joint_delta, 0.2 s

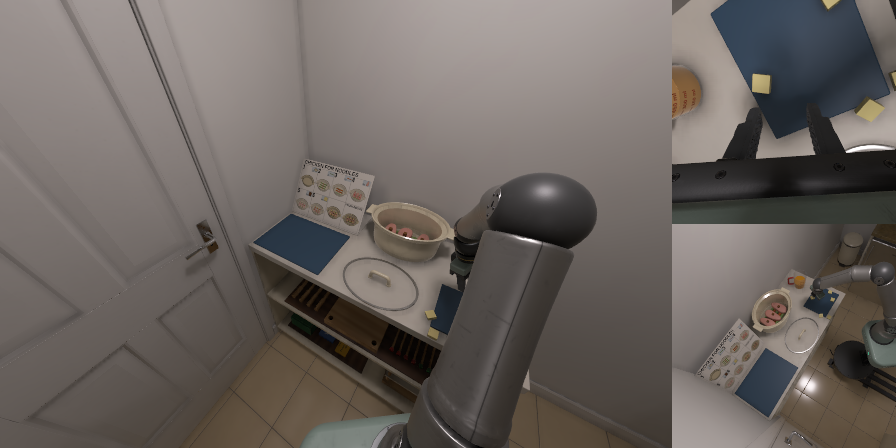R joints 34 29 3 106 -26 44 -44, 440 -325 134, -9 -27 -96, -51 84 -18, 44. Torso joints 566. Base. Head -5 38. Camera 18 142 740, 78 -7 -62, -9 -100 0

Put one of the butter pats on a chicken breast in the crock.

R509488482588423443435500 B500500500 E500499
